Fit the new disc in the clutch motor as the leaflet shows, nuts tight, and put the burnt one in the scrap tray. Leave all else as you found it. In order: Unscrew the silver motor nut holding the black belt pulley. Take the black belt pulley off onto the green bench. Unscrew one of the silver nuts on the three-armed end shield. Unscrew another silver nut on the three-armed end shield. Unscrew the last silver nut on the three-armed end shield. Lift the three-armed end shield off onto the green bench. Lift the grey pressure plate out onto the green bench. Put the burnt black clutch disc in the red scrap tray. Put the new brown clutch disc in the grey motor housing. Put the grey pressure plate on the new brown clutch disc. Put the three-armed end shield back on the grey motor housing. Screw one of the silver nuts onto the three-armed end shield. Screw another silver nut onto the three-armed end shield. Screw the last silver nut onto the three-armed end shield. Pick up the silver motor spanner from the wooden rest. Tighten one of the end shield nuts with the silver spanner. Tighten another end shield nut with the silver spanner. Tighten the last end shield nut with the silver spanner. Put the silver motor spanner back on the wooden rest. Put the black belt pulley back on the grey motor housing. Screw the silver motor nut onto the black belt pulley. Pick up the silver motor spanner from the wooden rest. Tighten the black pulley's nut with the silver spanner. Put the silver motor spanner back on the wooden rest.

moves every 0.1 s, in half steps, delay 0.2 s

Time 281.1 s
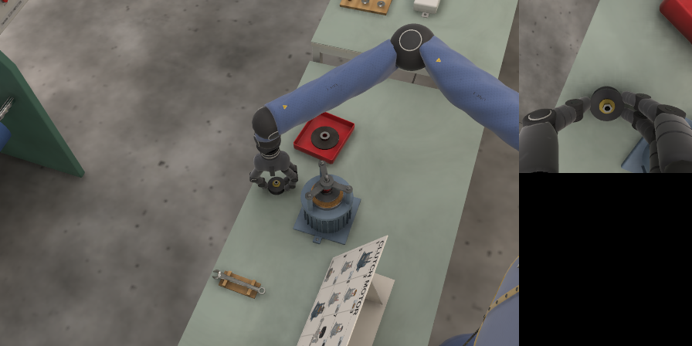C557 R464917507500600500600500502048t500465676i515535678m485536678e565791523

R505454495
R505450493
R507450493
R507450493
R507448493
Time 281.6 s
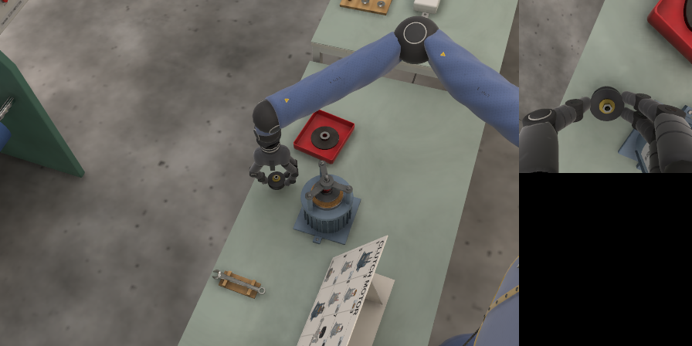C557 R465908506500600500600500502048t500465676i515535678m485536678e567785523

R508448491
R508450491
R507450493
R510450492
R510448490e507470495
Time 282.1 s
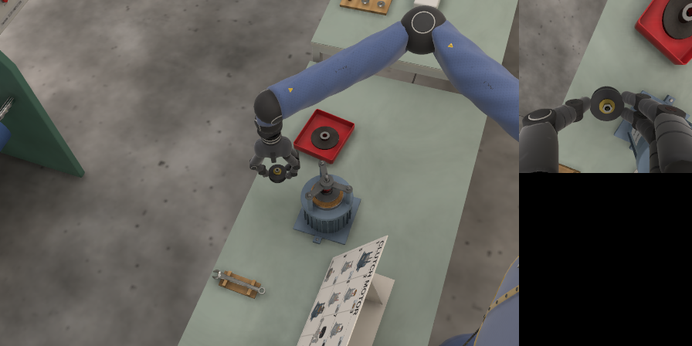C557 R467895505500600500600500502048t500465676i515535678m485536678e570777524

R512448488e506456489
R512450488e507450485
R512450488e508458487
R514450488
R514450490
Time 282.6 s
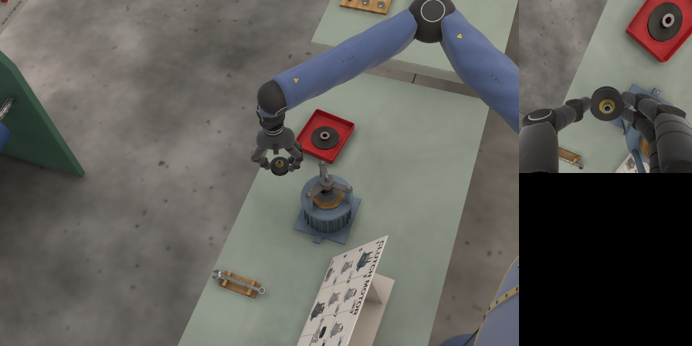C557 R470882503500600500600500502048t500465676i515535678m485536678e574766522

R514450488
R512450488
R512448488e510462488
R517452485e512448480
R524452480e517454487
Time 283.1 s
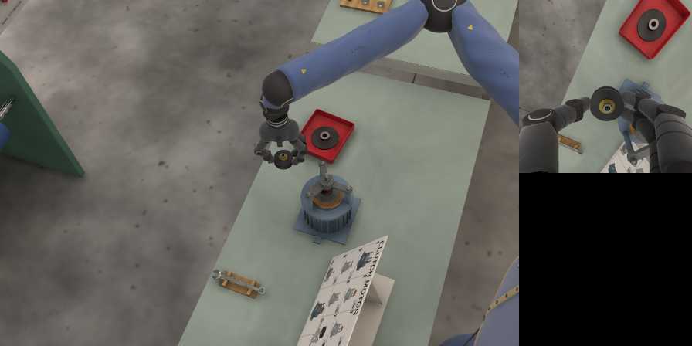C557 R474869501500600500600500502048t500465676i515535678m485536678e578758522

R531454475
R539458472
R547462466
R550466458
R559476454
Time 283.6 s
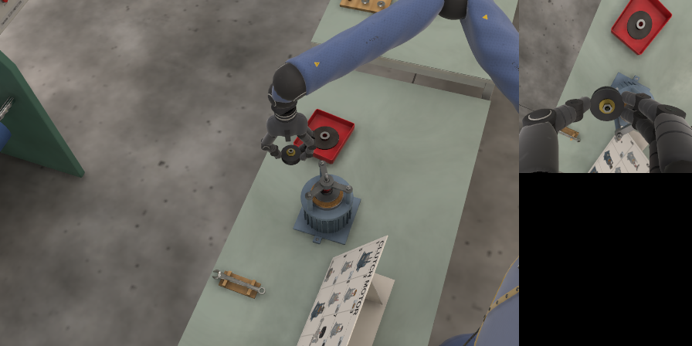C557 R481858495500600500600500502048t500465676i515535678m485536678e585746520

R566486449e538472505
R568494449e538460494
R561496452e533474500
R545500465e519494507
R526502480
